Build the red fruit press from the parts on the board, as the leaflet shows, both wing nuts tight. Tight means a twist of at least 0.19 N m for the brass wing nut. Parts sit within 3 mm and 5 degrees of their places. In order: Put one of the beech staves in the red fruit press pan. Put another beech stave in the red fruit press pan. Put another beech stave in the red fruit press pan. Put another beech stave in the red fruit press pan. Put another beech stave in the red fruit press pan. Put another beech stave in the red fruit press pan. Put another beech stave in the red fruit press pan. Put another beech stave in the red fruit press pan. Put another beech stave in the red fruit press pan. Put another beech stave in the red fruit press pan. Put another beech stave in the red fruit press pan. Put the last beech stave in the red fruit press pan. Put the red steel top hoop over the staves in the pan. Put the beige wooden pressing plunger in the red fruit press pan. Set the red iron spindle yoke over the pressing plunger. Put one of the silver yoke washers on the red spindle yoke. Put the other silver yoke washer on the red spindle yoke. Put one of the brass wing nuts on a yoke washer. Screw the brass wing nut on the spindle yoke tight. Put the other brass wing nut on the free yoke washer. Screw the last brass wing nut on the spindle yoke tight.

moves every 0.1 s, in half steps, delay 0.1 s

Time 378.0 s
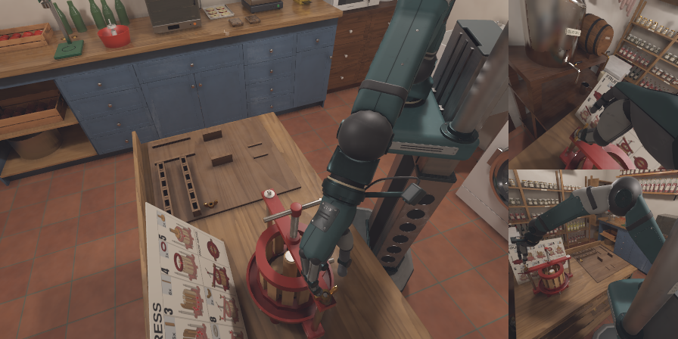C545 R525612300518594472418499443026t515519624i515576626m507544574e581533403

R478434532500506500500
R466434546501508498500
R458438557503510499500
R451450569500512500500
R448468576500514500500
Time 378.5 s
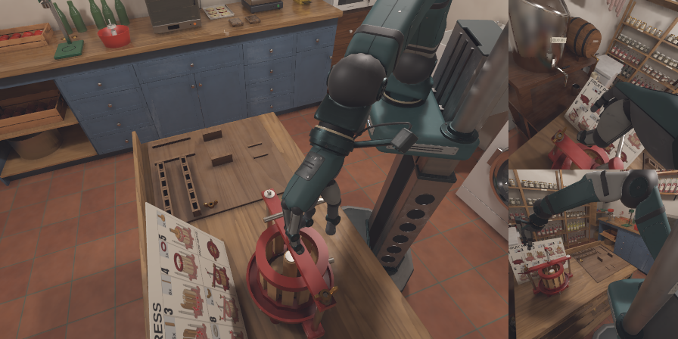C545 R517595311516595472414499449029t515517624i515577626m507544574e583527412

R444494579500516500500
R442516578502516501500
R443536576502514501500
R444544574502514501500
R445550573502514501500
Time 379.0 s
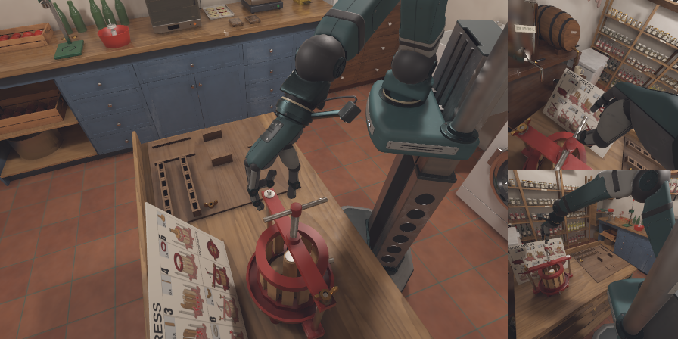C545 R503598331511595470407499462029t515517624i515577626m507544574e582523421

R446554571500514500500
R449556570500516500500
R449558570500514500500
R449558570502514501500
R449558570502514501500
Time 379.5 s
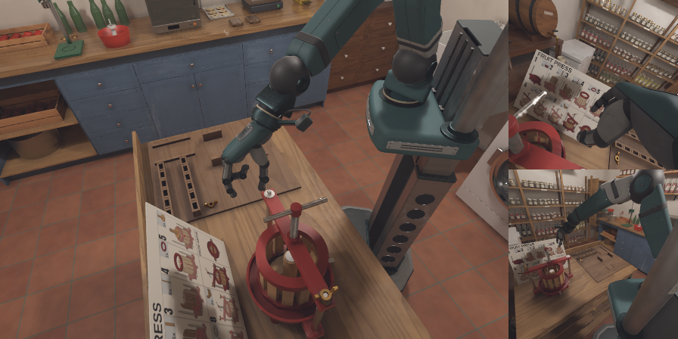C545 R489613349507595469403499475029t515517624i515577626m507544574e576525424

R450558568500514500500
R451562567500514500500
R453566566500514500500
R454568564500512500500
R456572560502512501500
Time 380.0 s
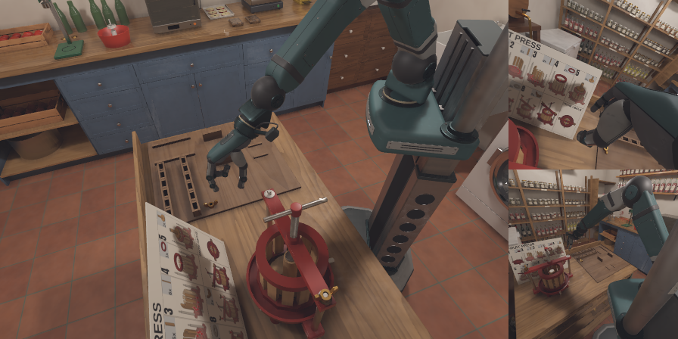C545 R476630366503595469401499488029t515517624i515577626m507544574e567530425

R458576557502512501500
R459578555500512500500
R462580554500510500500
R463580553502510501500
R464580551499510502500
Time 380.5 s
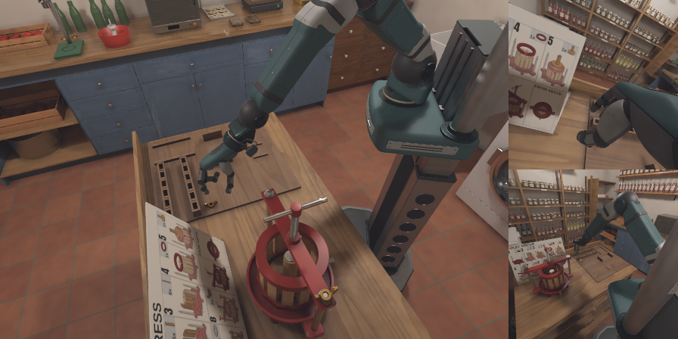C545 R465651381500595469400500499029t515517624i515577626m507544574e554540426

R465582547499510502500
R470580543500508500500
R478572532
R489560517499502502500
R495534509499502502500
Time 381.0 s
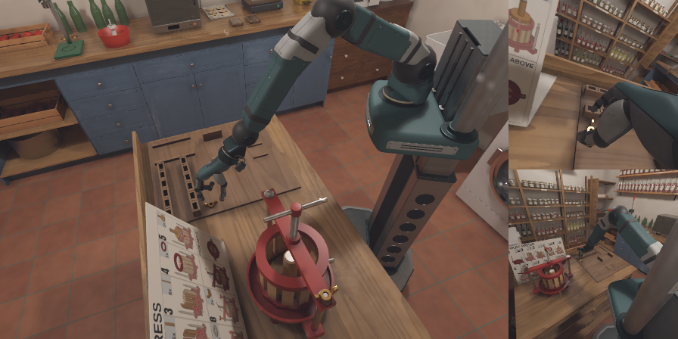C545 R458672390498595470400500505029t515517624i515577626m507544574e542554427

R500512504
R501500503
hold
hold
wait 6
R503518499
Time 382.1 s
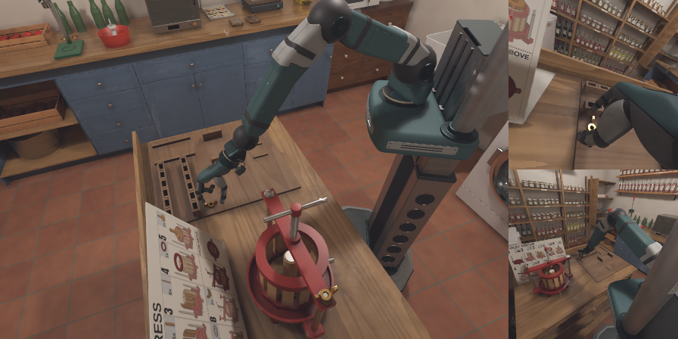C545 R457675391497595469400499506029t515517624i515577626m507544574e540557427

R503536499
R503542499
R501536503
R498520512
R495506522500502500500
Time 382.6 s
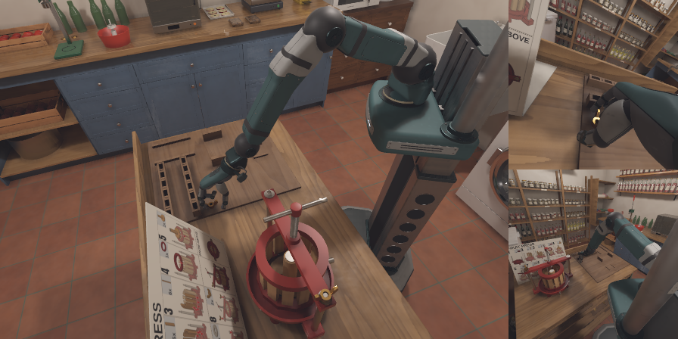C545 R458683391498595469400499506029t515517624i515577626m507544574e537563426

R497502523500504500500
R500500521
R504500518500502500500
R505498516500502500500
R503498511500502500500
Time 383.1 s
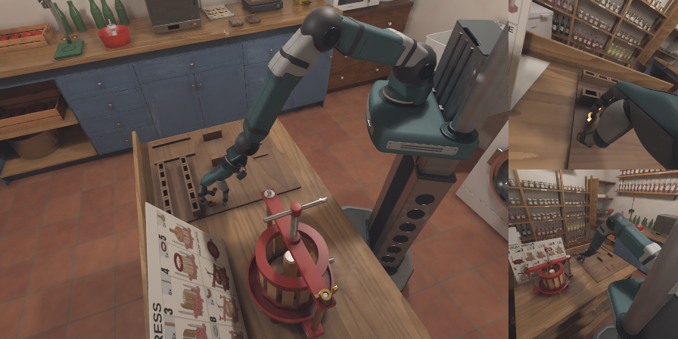C545 R458684396497595470400499509029t515517624i515577626m507544574e537563428

hold
hold
hold
R485506503507492499500t500506500i500494500
R475512505514484499500
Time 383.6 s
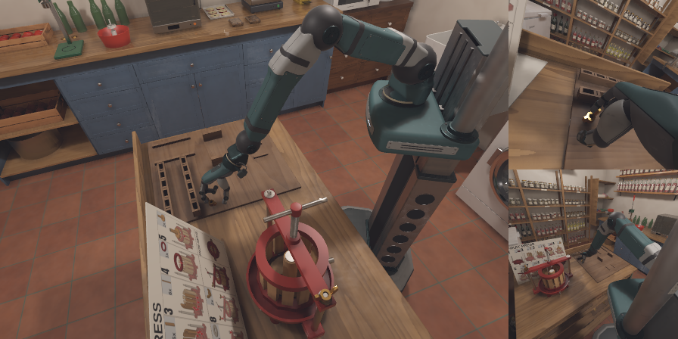C545 R458684398496595470400499509029t515517624i515577626m507544574e537562429

R482508504512488499500i500494500
R494502503t500501500i500498500
Rt500506499i501492498m500500499
R500500500t501515497i502484496m500500497
Rt500504500i500495500m499500500
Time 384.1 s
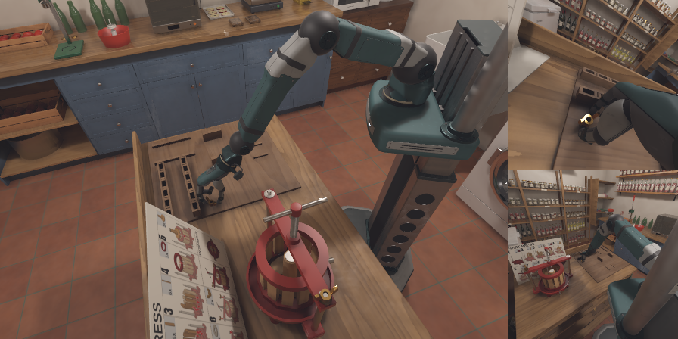C545 R455685399499597477400499502019t516522624i515570625m507544574e535565429

Rt499501501i499500501
Rt499499501i499502501
Rt500508498i501492498m500500498
Rt501515496i502485496m500500497
Rt500501501i500500501m500500501
